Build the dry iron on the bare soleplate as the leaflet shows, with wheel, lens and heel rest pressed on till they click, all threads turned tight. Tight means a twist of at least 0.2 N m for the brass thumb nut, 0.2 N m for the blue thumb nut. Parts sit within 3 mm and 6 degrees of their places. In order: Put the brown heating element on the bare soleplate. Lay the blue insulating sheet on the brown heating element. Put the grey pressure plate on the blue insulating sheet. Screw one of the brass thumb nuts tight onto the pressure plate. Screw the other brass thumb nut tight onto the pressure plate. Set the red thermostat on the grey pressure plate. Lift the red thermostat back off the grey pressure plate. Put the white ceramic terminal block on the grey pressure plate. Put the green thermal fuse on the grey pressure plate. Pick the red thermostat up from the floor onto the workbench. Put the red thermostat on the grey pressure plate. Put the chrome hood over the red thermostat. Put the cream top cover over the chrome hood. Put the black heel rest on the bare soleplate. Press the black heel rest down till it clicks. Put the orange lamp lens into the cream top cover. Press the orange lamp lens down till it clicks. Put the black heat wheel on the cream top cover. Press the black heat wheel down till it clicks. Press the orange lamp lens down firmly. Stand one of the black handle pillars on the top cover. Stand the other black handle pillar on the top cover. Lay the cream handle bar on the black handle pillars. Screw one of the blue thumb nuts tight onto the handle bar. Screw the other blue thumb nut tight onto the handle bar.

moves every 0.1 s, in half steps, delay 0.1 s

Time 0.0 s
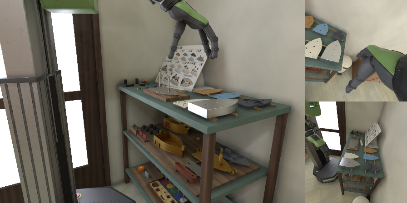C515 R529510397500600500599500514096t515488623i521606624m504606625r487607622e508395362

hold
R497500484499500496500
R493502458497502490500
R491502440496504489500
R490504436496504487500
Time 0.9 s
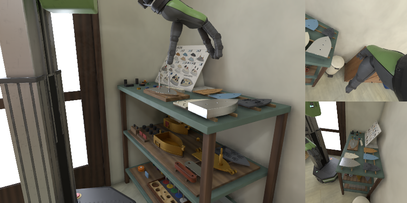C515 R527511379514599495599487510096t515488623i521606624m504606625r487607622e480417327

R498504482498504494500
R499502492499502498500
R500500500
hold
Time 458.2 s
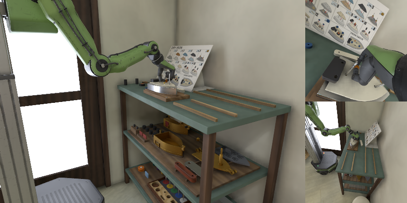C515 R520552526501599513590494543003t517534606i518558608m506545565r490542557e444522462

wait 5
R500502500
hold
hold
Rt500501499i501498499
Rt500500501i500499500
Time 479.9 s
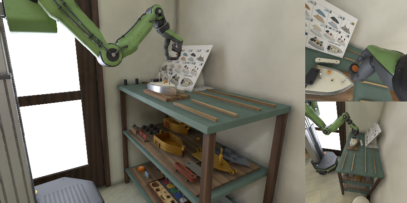C515 R527516507498599510596500527021t515522625i516572625m506545563r490543556e457512460

hold
R489512512499494498500
R478524522499486498500
R468536531499482498500
R463538535499478498500
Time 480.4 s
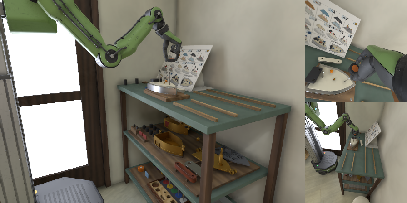C515 R524519510498600509594499533021t515522625i516572625m506545563r490543556e453515462

R464536532499480498500
R470528526499484498500
R482516516
R494506506
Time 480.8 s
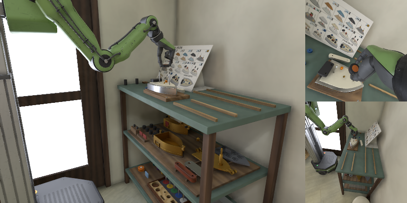C515 R517527516498600508589498546021t515522625i516572625m506545563r490543556e446518464

hold
R500500500500500500500
R500504500
R500528500499498498500
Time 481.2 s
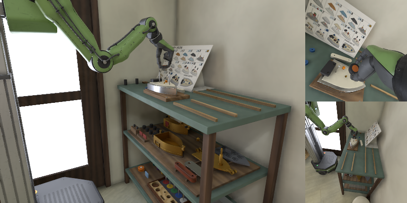C515 R517527516498600508589498546021t515522625i516572625m506545563r490543556e446518464

R500554500
R498564501t502512498
R501556502
R500542500
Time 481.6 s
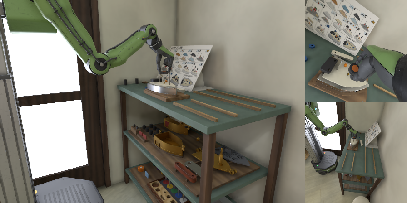C515 R517536516499600508588497547021t515522625i516572625m506545563r490543556e443521462

R500530500
R500520500
R500512500
R500508500
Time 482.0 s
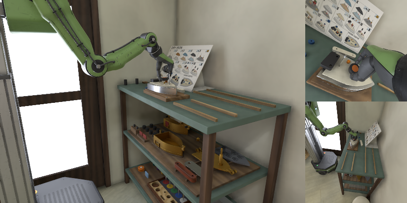C515 R517544516499600508588497547021t516522625i516572625m506545563r490543556e441522460

R500506500
hold
hold
hold
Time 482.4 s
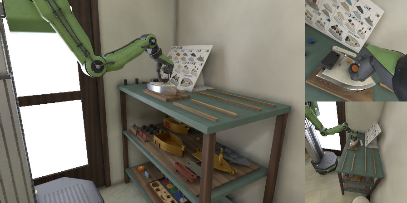C515 R517545516499600508588497546021t516522625i516572625m506545563r490543556e440522460

hold
R499500498
R499504498
R500506500
R500508500
R498508501
R498508501
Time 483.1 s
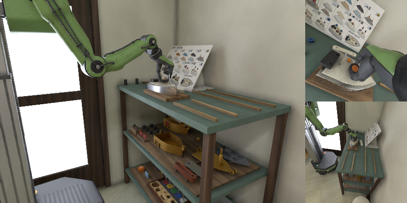C515 R517546516499600508589497546021t516522625i516572625m506545563r490543556e440523460

R500506500
hold
hold
hold
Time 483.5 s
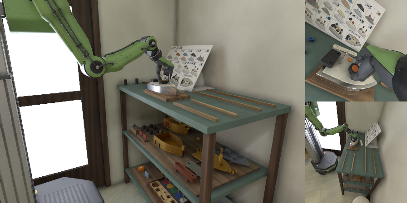C515 R517547516499600508589497546021t516522625i516572625m506545563r490543556e440523460

Rt500506499i500495499
Rt499500500i500499500
Rt500498500i500501500
Rt500497500i500502500
Rt500497500i500504500
Rt500497500
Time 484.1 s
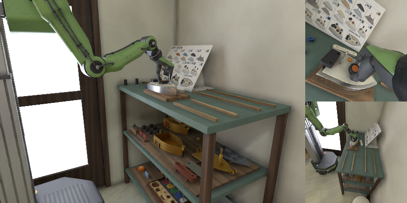C515 R517547516499600508589497546025t515519625i515574625m506545563r490543556e440523460

Rt500497500i500502500m500499504r500498503
Rm500498507r500499505
Rt500500499m500498507r500499506
Rm500500506r500499506
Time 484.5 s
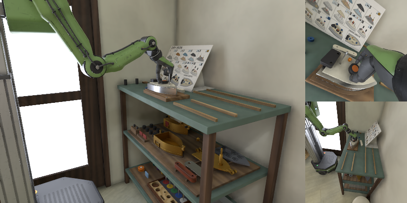C515 R517547516499600508589497546029t515516625i515576625m506543568r490542559e440523460

Rm500501505r500499505
Rr500499504
R500498500r500499502
R500496500
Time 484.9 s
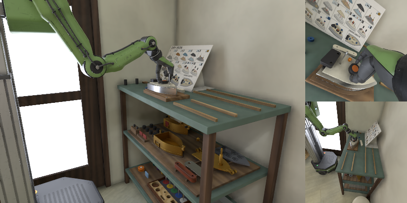C515 R517547516499600508589497546028t515517624i515576625m506544574r490541565e440523460

R500492500
R500486500
R500482500
R500482500
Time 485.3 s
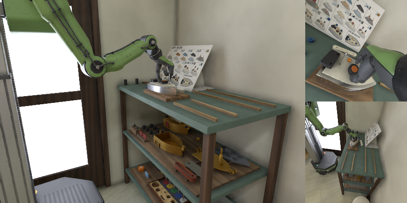C515 R517545516499600508589497546028t515517624i515576625m506544574r490540566e440522460

R492484496494496506500
R480486490481488514500
R474490485477486520500
R477494486481488519500
